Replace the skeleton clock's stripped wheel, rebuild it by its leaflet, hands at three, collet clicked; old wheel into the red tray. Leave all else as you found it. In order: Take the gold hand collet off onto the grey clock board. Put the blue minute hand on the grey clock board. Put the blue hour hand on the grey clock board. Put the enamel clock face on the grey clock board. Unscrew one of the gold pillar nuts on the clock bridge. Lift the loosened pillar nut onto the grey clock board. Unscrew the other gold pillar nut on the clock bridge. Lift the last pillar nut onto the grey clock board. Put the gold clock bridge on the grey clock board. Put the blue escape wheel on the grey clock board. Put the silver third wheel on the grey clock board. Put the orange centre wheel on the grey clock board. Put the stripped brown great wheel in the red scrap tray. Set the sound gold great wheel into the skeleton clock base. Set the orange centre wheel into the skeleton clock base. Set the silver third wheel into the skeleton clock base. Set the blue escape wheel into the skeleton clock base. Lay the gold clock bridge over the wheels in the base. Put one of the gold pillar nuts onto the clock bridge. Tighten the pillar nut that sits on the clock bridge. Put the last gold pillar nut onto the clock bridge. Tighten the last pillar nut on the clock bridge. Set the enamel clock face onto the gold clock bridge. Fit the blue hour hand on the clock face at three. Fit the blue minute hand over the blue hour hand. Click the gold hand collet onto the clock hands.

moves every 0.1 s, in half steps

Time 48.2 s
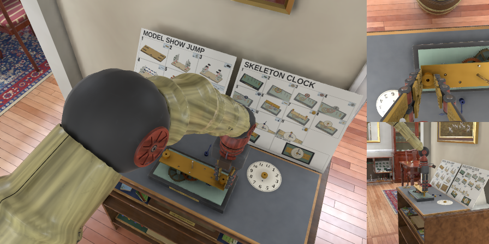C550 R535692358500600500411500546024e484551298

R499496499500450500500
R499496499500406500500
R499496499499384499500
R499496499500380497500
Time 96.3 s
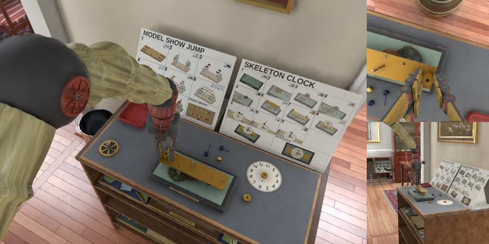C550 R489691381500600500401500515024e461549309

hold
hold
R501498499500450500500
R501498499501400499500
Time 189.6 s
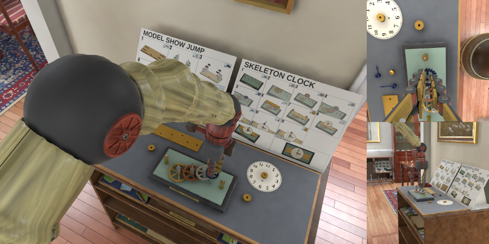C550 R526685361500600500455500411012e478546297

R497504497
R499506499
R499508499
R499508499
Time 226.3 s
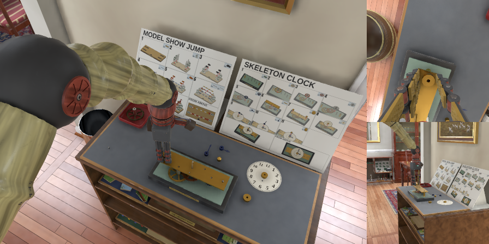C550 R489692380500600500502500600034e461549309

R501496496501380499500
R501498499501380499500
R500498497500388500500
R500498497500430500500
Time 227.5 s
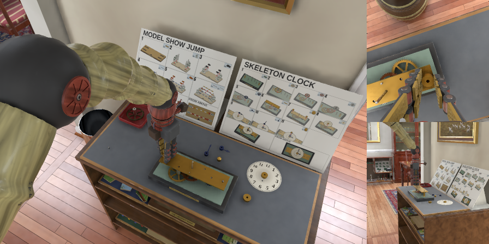C550 R489692380500600500435500576024e461549309

R500496497501618501500
R501496496501618501500
R501496496500620503500
R501496496500620503500
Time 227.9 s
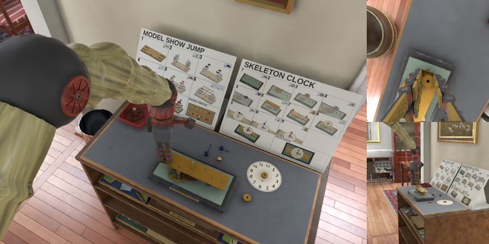C550 R489692381500600500518500598024e461549309

R501496496501620501500
R501496496501620501500
R501496493501620501500
R501496493501620501500
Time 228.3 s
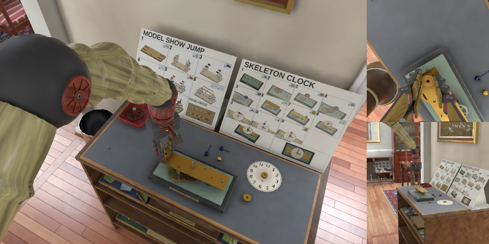C550 R489692381500600500588500548024e461549309

R501496493501620501500
R501496493500620503500
R498496493500620503500
R498496493500620503500
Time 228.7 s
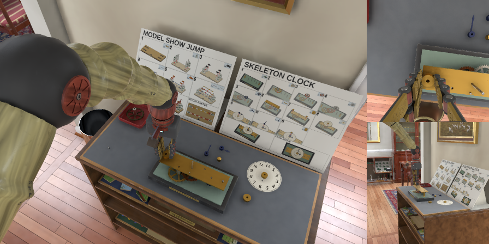C550 R490692381501600501596500472024e461549309

R498496493500620503500
R498496493500620503500
R498496493500620503500
R498496493502620504500
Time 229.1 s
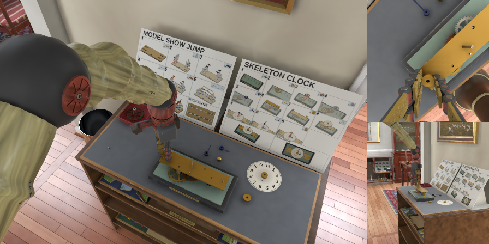C550 R490692381501600500527500404024e461549309

R497496494502620504500
R497496494500620503500
R498496496500620503500
R498496496501614501500
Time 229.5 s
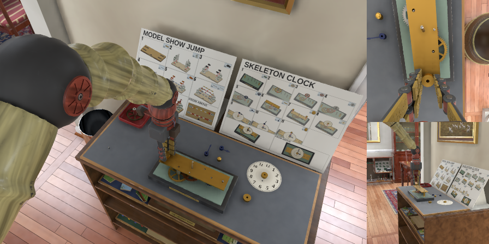C550 R490692380501600500451500413023e461549309

R498496496501586501500
R498496496501556501500
R498496496501542501500
R498496496501540501500
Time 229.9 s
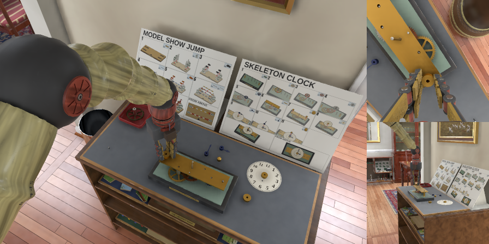C550 R490692380500600500413500451023e461549309

R498496496501540501500
R498496496501546501510
R498496496501572501500
R500496497500586500500
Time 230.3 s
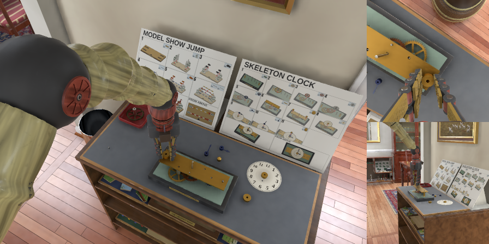C550 R489692380501600500400501494023e461549309

R500496497499518501500
R500496497500430500500
R500496497500388500500
R500496497500380500500
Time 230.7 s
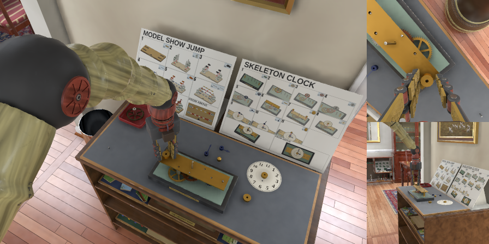C550 R489692380500600500415500448034e461549309

R501498499500380500500
R501498499500380500500
R501496499499380499500
R503496497500380497500
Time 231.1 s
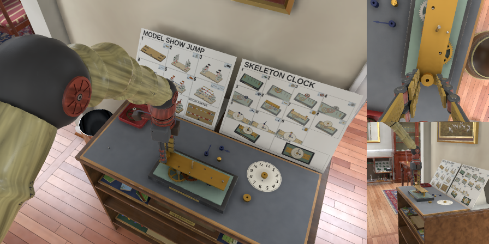C550 R489692380500600500477500403034e461550309

R501496496500380500500
R501496496500382500500
R501496499500382500500
R500498497499380499500
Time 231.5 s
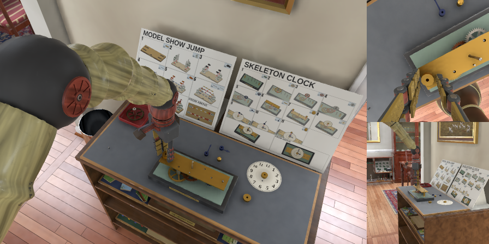C550 R489692380500600500561500421034e461549309

R500498497499380499500
R500496497500380500500
R501496499500380500500
R501496499501380499500
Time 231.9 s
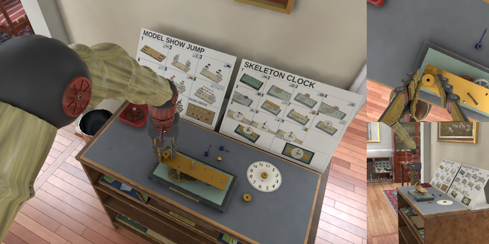C550 R489692380500600500600500510034e461550309

R500496497501380499500
R500496497499382499500
R501496496499382499500
R501498499500380500500
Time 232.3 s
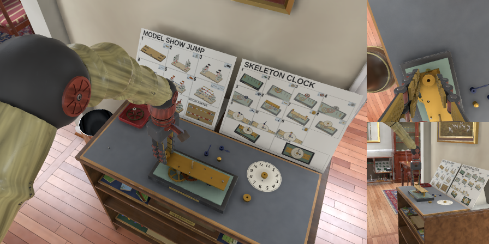C550 R489692380500600500564500577034e461549309

R501496499500380500500
R500496497501380499486
R500496497501380499500
R501498496499380499500
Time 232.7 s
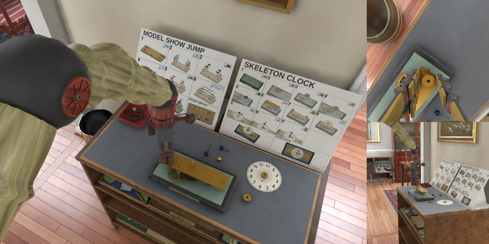C550 R489692380500600500479500598034e461549309

R501496496499380499500
R500496497500390500500
R500496497500432500500
R500498497500474500500
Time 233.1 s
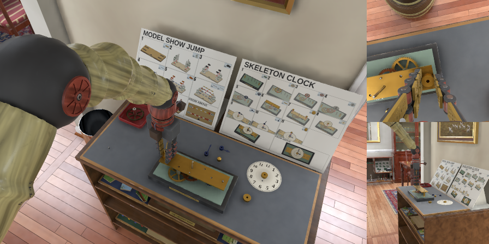C550 R489692380500600500418500557024e461549309

hold
R500498497500500500492
hold
hold
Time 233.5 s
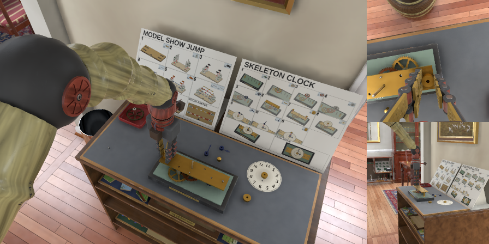C550 R489692380500600500417500556024e461549309

R501498499501550501504
R501498499501600501500
R501498499501620501500
R503496497501620501500
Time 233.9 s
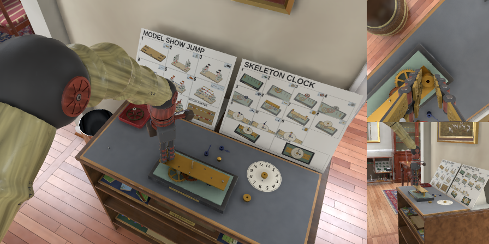C550 R489692380500600500473500596023e461550309

R503496497501620501500
R501496496501620501500
R503496494500620500500
R503496494501620501500
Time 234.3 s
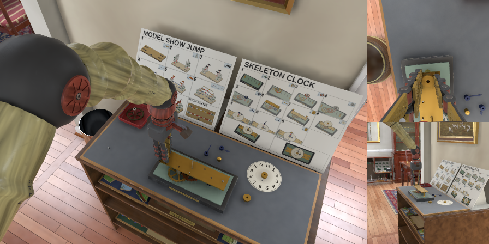C550 R489692381500600500559500581023e461549309

R503496494501620501500
R501496493500614503500
R501496493499586501500
R501496493499558501500
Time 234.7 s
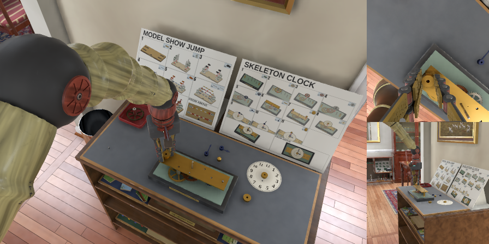C550 R489692381500600501598500521023e461549309

R500496492499542501500
R500496492499540501500
R500496492499540501500
R500496492499544501500
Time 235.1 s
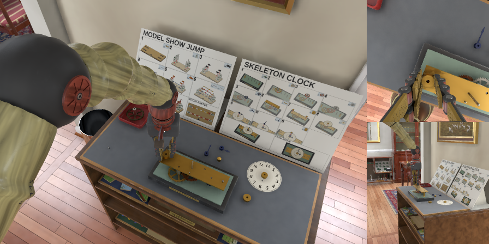C550 R489692381500600501600500491023e461549309

R500496492499572501500
R500498492499602501500
R498496493500616503500
R498496493500620503500
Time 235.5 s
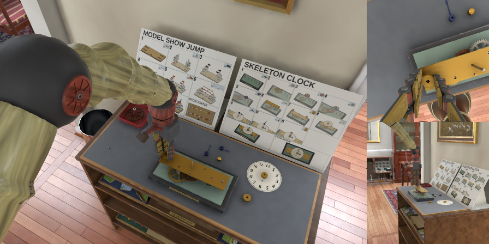C550 R490692381501600500566500425023e461549309

R498498493500620503500
R497498494500620503500
R497498494500620503500
R497498494503620503500
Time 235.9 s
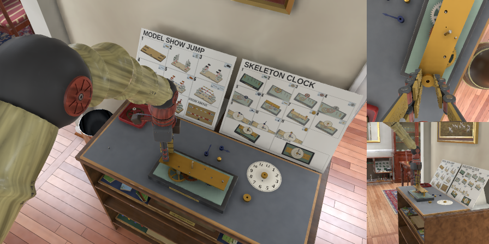C550 R490692380501600500482500402023e461550309

R497498494503618503500
R496496496501618501500
R497496497500620503500
R497496497500620503510
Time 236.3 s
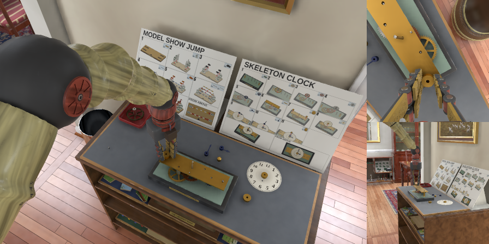C550 R490692380500600500418500442023e461549309

R497496497501620501500
R499496499501604501500
R499496499501520501500
R501498499500430500500
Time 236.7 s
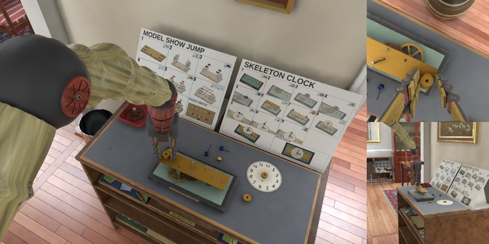C550 R489692380500600500401500489034e461549309

R503498497499388499500
R501496496499380499500
R500496497500380500500
R500496497500380500500
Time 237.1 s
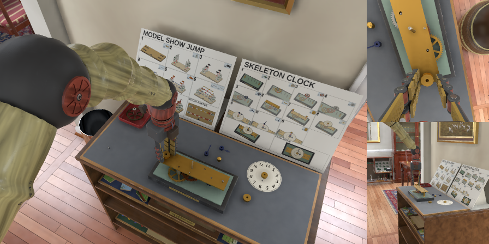C550 R489692380500600500446500416034e461549309

R501496496500380500500
R501496496500380500500
R501496499499382499500
R501498499499382499500
